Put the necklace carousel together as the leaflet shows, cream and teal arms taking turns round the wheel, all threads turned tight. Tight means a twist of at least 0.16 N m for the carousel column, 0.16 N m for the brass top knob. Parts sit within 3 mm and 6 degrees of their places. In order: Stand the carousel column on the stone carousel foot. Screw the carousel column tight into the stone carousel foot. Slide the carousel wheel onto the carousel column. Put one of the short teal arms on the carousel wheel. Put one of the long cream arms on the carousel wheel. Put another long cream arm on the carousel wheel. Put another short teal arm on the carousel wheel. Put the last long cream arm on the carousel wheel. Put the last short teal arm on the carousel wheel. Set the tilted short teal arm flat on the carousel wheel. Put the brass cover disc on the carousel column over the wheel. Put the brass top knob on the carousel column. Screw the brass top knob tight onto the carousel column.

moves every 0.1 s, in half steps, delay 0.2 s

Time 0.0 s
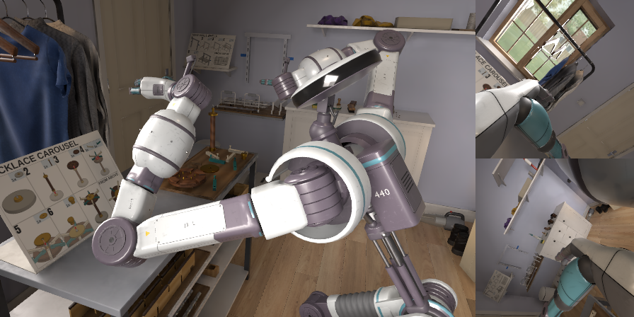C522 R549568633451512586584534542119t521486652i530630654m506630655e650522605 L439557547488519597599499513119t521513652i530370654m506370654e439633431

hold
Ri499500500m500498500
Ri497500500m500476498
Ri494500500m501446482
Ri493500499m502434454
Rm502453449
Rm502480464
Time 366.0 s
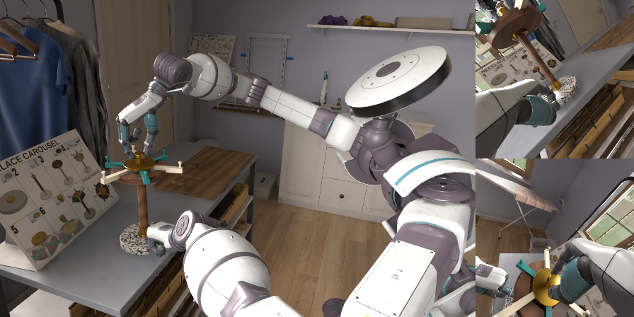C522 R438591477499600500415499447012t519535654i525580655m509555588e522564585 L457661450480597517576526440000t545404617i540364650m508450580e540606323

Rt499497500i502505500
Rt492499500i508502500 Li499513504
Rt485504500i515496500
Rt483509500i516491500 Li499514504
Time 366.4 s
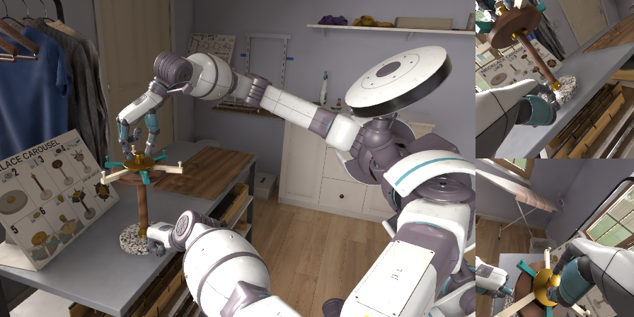C522 R439591477499600500415499447018t520532654i525585655m509555588e522564585 L457661450481597516576525440000t545404617i540364649m508450580e539606323

Rt488510500i511490500 Li499513504
Rt498511500i502490499
Rt507513499i495489497 Li499514505
Rt511513499i493488497
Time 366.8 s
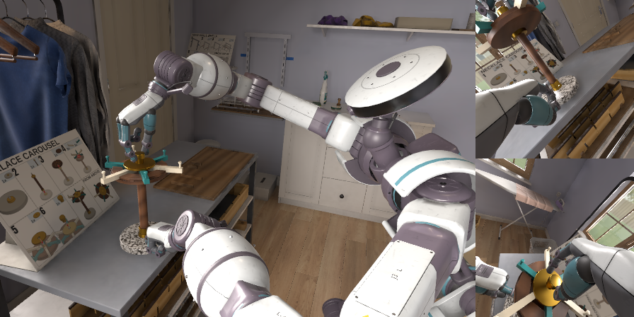C522 R439591477500600500415499447006t501540654i542576655m509555588e522564585 L457661451481597516576525440000t545404617i540364649m508450580e539606323

Rt512508500i495493498
Ri495493498
Rt512507499i494494497
Rt513508498i493494497 Li500513504
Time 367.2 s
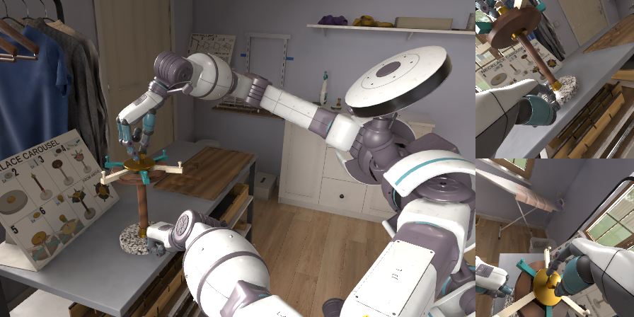C522 R439591477499600500415499447001t505542654i539572655m509555588e522564585 L457661451480597516576526440000t545404617i540364650m508450580e539606323

Rt514509497i493494496
Rt515510497i493493497
R498502500t514512497i493491497
Rt513513496i494490497 Li499513504
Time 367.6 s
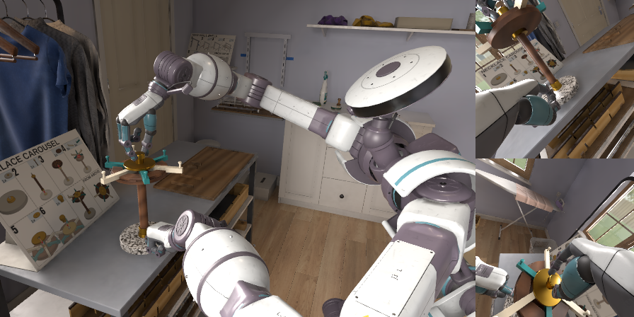C522 R439591477500600500415499447008t510537654i532577655m509555588e522564585 L457661450480597516576526440000t545404617i540364650m508450580e539606323

Rt511514496
Rt503500499i497502500
Rt501497499i499505500
Rt500497499i501505500
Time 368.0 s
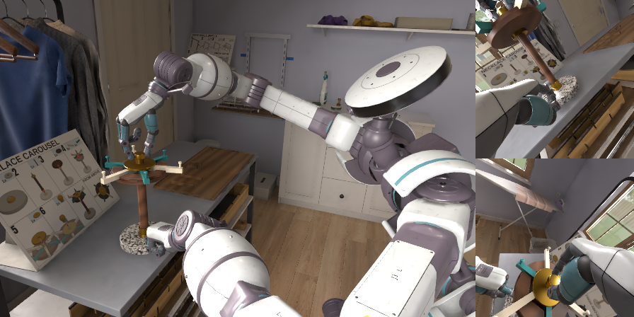C522 R438591477499600499415499447013t521535654i524580655m509555588e522564585 L457661450480597517576526440000t545404617i540364650m508450580e539606323

Rt495498500i506503500
Rt487502500i512498500
Rt483507500i516493500
Rt485510500i514491500
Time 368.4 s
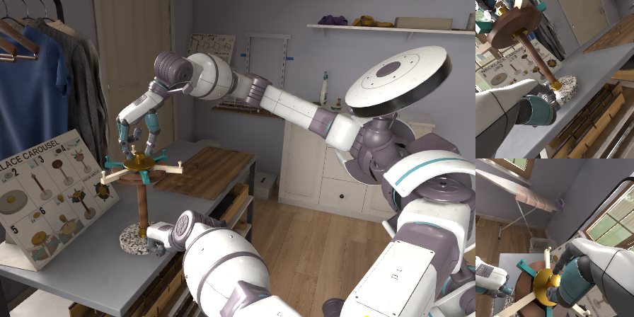C522 R439591477499600500415499447018t518532653i527585655m509555588e522564585 L457661450480597516576526440000t545404617i540364650m508450580e539606323

Rt494510500i506491499
Rt504512499i498489498
Rt510513499i493487497
Rt512509500i494491498
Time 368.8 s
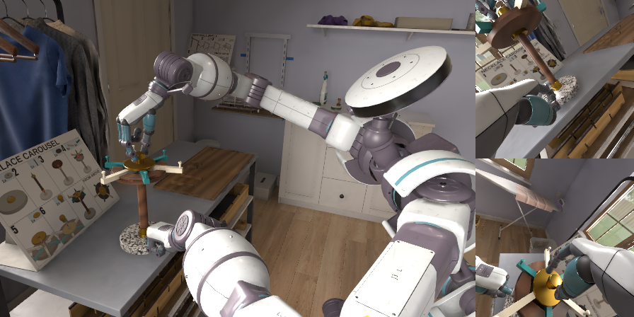C522 R439591477500600500415499447003t502542654i542575655m509555588e522564585 L457661450480597516576526440000t545404617i540364650m508450580e539606323

Rt511507500 Li499512504
Rt512507499i494494497
Rt513508499i494494497
Rt514508498i493494497
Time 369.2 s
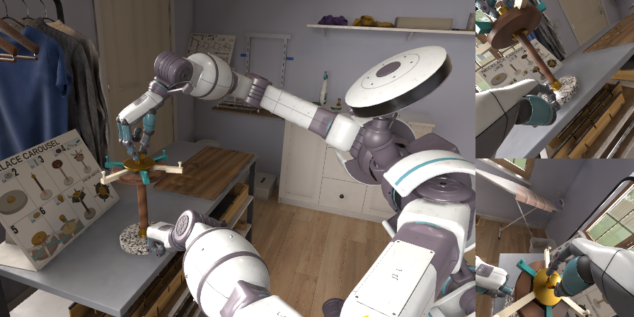C522 R439591477499600500415499447001t505542654i539572655m509555588e522564585 L457661450480597516576526440000t545404617i540364650m508450580e539606323

Rt515509497i493493496
Rt516510497i492492497
Rt516511497i493492497
Ri494491497 Li499513504
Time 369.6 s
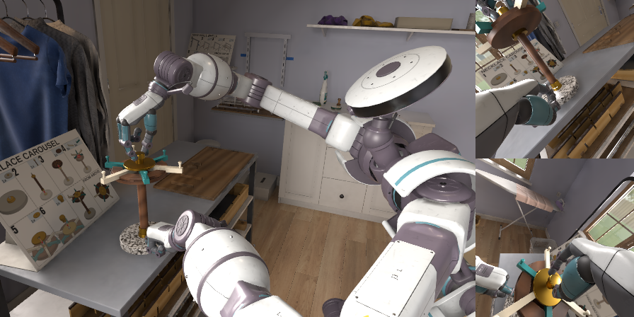C522 R439591477500600500415499447008t510538653i532577655m509555588e522564585 L457661450480597516576526440000t545404617i540364650m508450580e539606323

Rt509513497
Rt504507498i498496498
Rt503499499i499504500
Rt503496499i499507500 Li499514504
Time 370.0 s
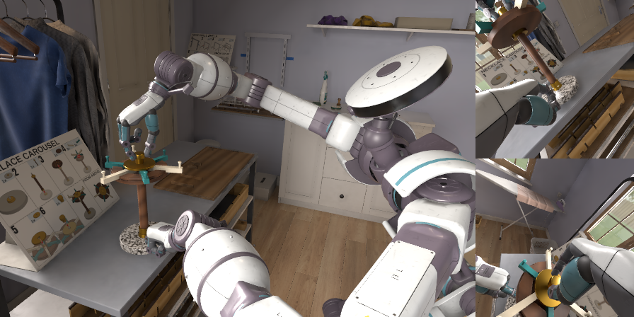C522 R439591476500600500416500446011t518536654i525579654m509555588e521564584 L457661450481597516576525440000t545404617i540363649m508450580e539606323

Rt501496500
Li499513504
hold
hold
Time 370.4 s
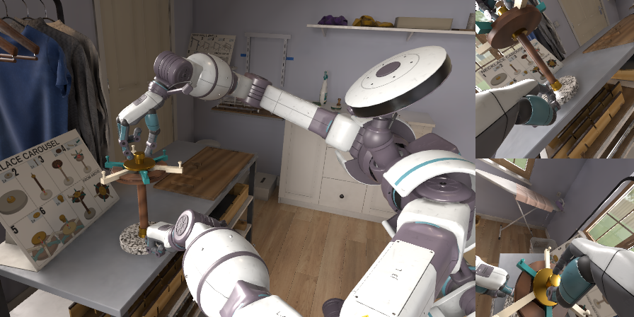C522 R439591477500600500415499447019t521531653i523586654m509555588e522564585 L457661451480597516576526440000t545404617i540364650m508450580e539606323

hold
Ri499500500m500499504
Rm499499505
hold
R496506501
R494512501502500498500t501502500
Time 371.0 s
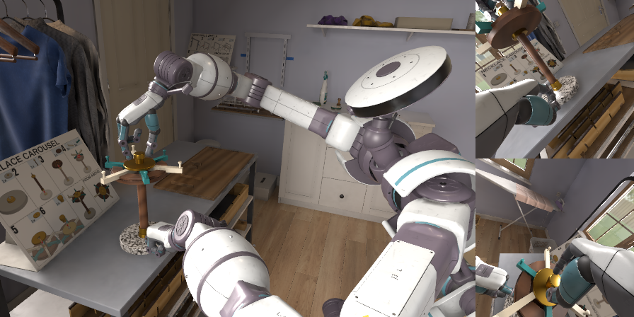C522 R439591477500600500415499447019t521531653i523586654m509554592e522564585 L457661450480597516576526440000t545404617i540364649m508450580e539606323

R494512501t500505500i500497500
Rt501506500i501494501
Rt500501500i501491501
Rt500505499i500497499m500500499
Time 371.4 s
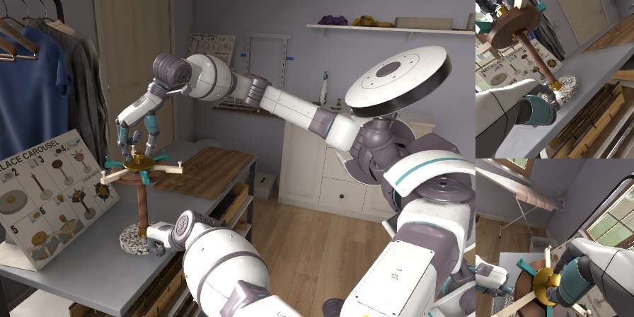C522 R438592477500600500415501447016t521533654i523585655m508554593e521564584 L457661451480597516576526440000t545404617i540364649m508450580e539606323

Rt501516495i501489495m500500497
Rt503527491i504479491m501500496
Rt503529490i504475491m500500496
Rt503529490i504474491m500500496
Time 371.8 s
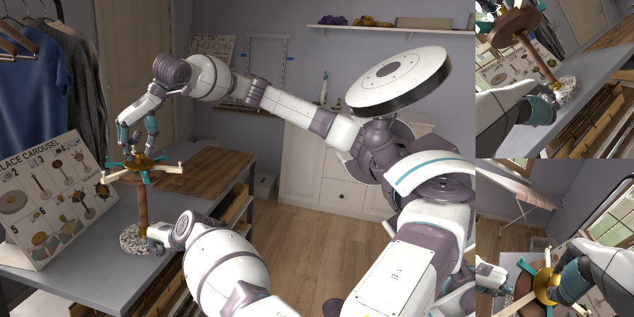C522 R438592477501600500415501447012t521535653i523581654m508555591e521564584 L457661450480597516576526440000t545404617i540364649m508450580e539606323

Rm500500496
Rm500500496
Rm500500496 Li499513505
hold
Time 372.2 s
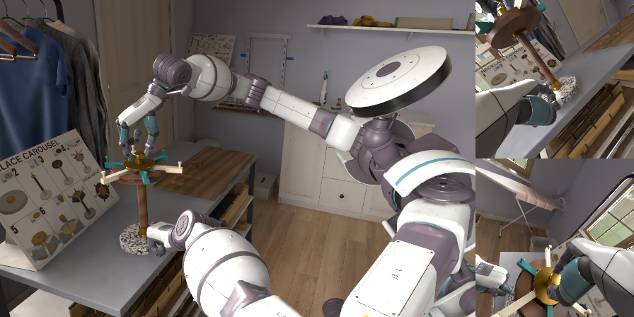C522 R439592477501600500415501447011t521536653i523581654m509555585e521564584 L457661451480597516576526440000t545404617i540364649m508450580e539606323

R496502499m500500496
R496502499500504500500 Li500512504
R496502499500514500500 Li500511504
R496502499500524500500m500501498
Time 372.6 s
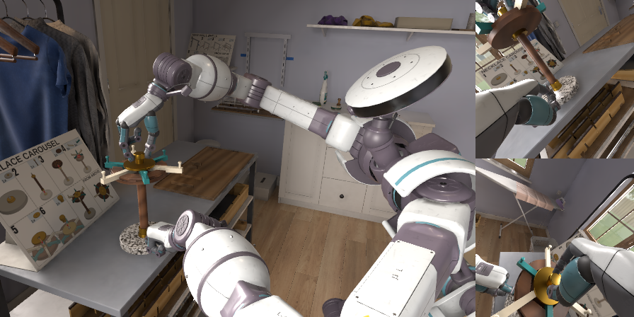C522 R439592477500600500415501447011t521536653i523581654m509555581e521564584 L457661450480597516576526440000t545404617i540364650m508450580e539606323

R496502499500530500500 Li500511503
R496502499500528500500e503478493 Li500510503
R496502501500518500500
R494502501t509529490 Li499513504
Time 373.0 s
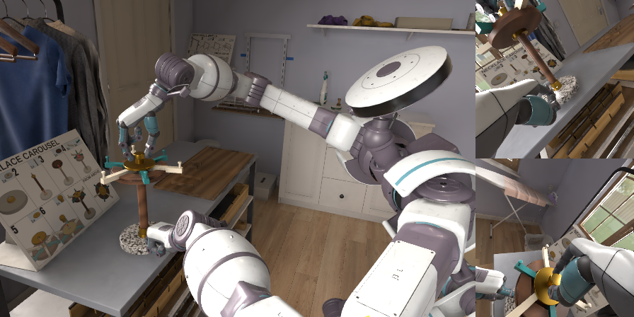C522 R439592477501600500408501462011t517536652i523581654m509556578e521561583 L457661450480597516576526440000t545404617i540363650m508450580e539606323

hold
hold
R496502501500500500500t511529490
hold
Li499513503
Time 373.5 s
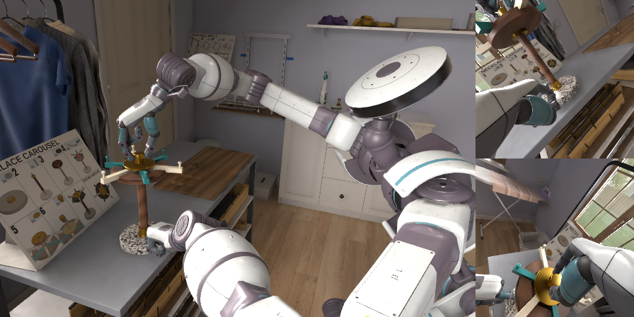C522 R439592477501600500406501466011t516536652i523581654m509556578e521560583 L457661450480597516576526440000t545404617i540363650m508450580e539606323

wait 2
R496502501500500500500t512529490 Li499514504
Li499515504
Li499515505
Li499516505
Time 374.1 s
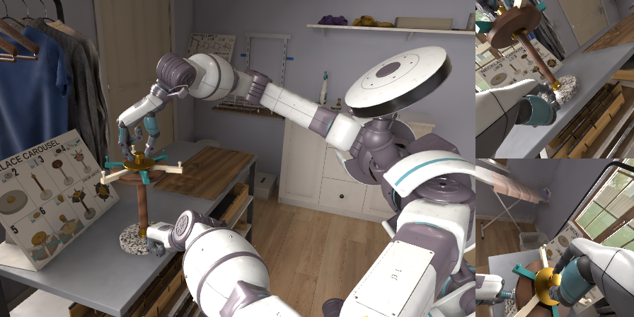C522 R439592477501600500406501465011t517536652i523581654m509556578e522561583 L457661450481597516576525440000t545404617i540364649m508450580e539606323

Rt507518495i502485496
Rt501503499i500497499 Li499515505
Rt500499500i500501500
hold
Rt501500500i500501500 Li499514505
Rt501500500
Rt500497500i499504500
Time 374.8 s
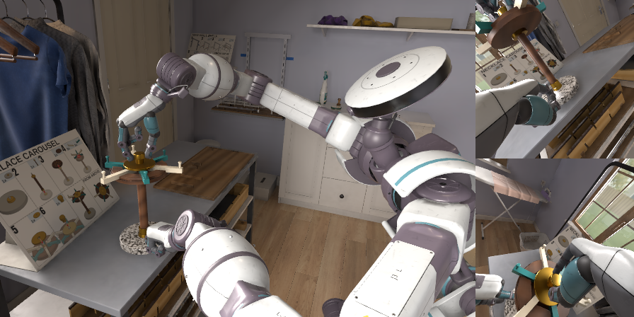C522 R439592477501600500406501466015t517534653i523583654m509556578e522561583 L457661450480597516576526440000t545404617i540364650m508450580e539606323

Rt502490500i498510500m500499506
Rt504486500i499513500m500498509 Li499514504
Rt503491500i499508500m500499510
Rt502497500i500502500m500500507
Rm500501505
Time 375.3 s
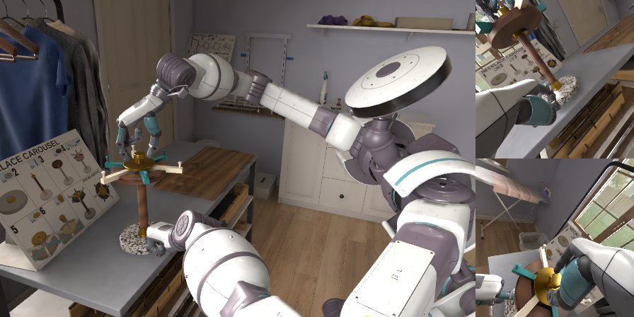C522 R439592477501600500406501466031t520523653i522594654m509554585e522561583 L457661450480597517576526440000t545404617i540364650m508450580e539606323

Rm500500503
Rm500500502
hold
Li499513504
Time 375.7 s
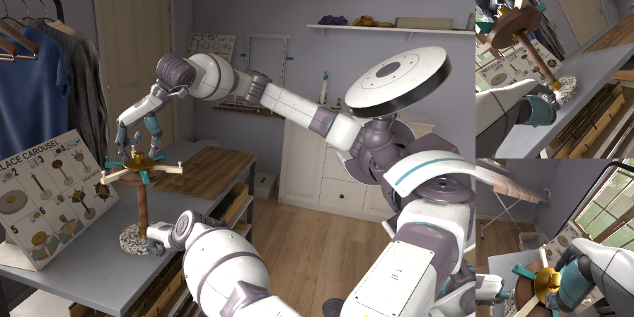C522 R439592477501600500406501466032t521522653i522594654m509554592e522561583 L457661450480597517576526440000t545404617i540364650m508450580e539606323

R498496500
R496476501500502500500
R499456504498504500500 L503514495
R506446511494502499500 L509496492
R519450527487502494500 L523478482
R532460547478502492500e535506553 L552466461i499512503
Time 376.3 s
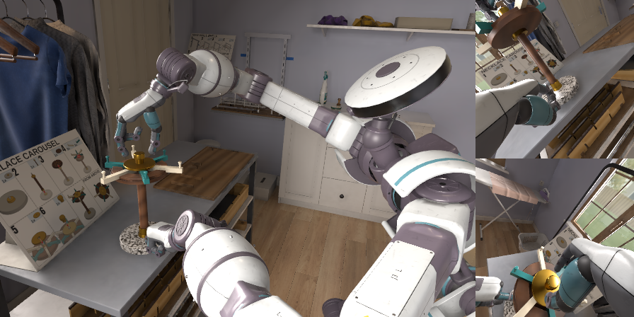C522 R439586477500600499406500467032t521522653i522594654m509554592e522558583 L457661450481597516576525440000t545404617i540364650m508450580e540605323

R545472561472502489500e552522578 L575464443i499508502
R552478566468502489500 L584464435i500493498
R550482567466504490500 L575468443i501488496
R545488563468504489500 L557478456i501488496
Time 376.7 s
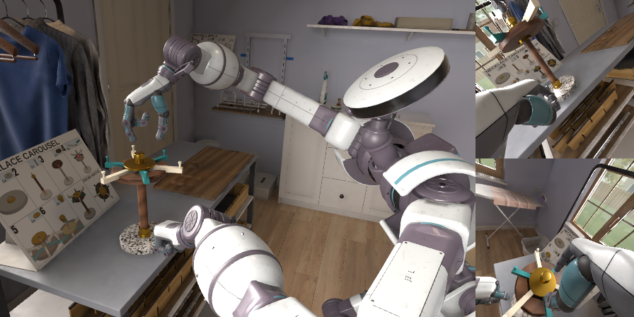C522 R446579486506598483405500468032t521522653i522594654m509554592e531562596 L468655441483598514577522439000t545404617i539378654m508450580e551600313

R538492554472502489500 L536488472
R527496540480500491500 L516496487
R516496524487500494500
R508498509
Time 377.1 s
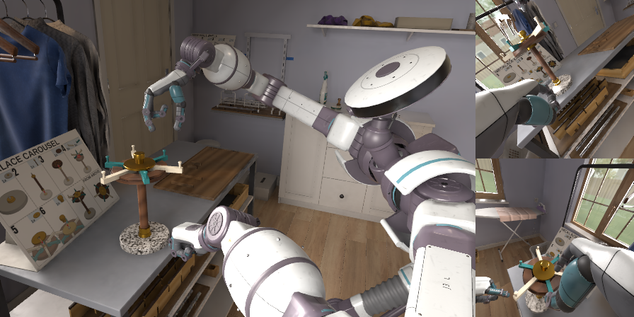C522 R455575497511592463404500471032t521522653i522594654m509554592e542570609 L479650433483598513576522439000t545404617i540365650m508450580e561599307

hold
L500500498
hold
hold
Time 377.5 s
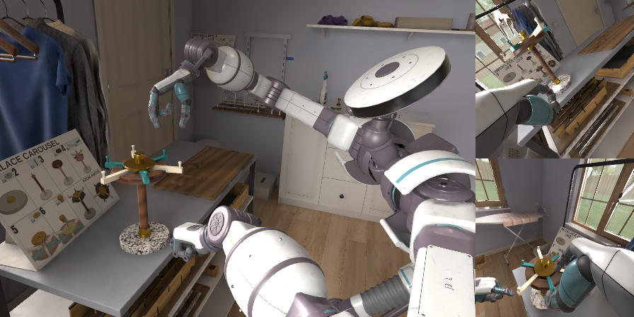C522 R457575499512591459404500471032t521522653i522594654m509554592e543571611 L479650433484598513577521439000t545404617i540364650m508450580e561598307

hold
hold
R502500500
hold
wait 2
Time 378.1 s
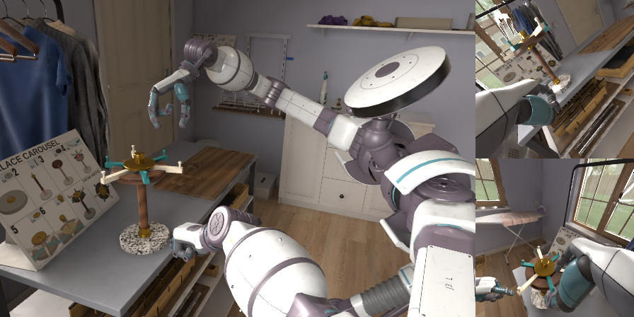C522 R457575499513591459404500471032t521522653i522594654m509554592e543571611 L479650433484598513577521439000t545404617i540364650m508450580e561598307

hold
hold
hold
hold
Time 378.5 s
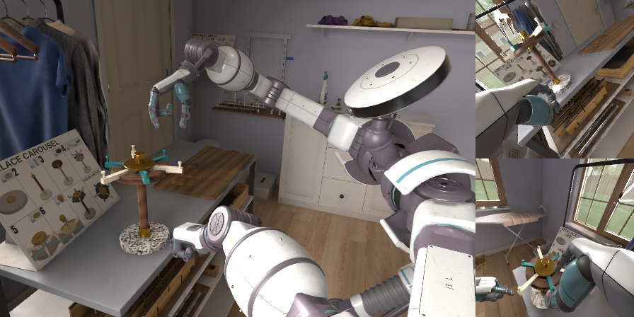C522 R457575499513591459404500471032t521522653i522594654m509554592e543571611 L479650433484598513577521439000t545404617i540364650m508450580e561598307

hold
hold
hold
hold
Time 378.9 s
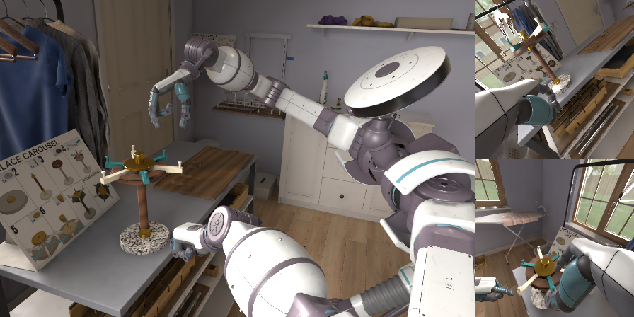C522 R457575499513591459404500471032t521522653i522594654m509554592e543571611 L479650433484598513577521439000t545404617i540364650m508450580e561598307

done
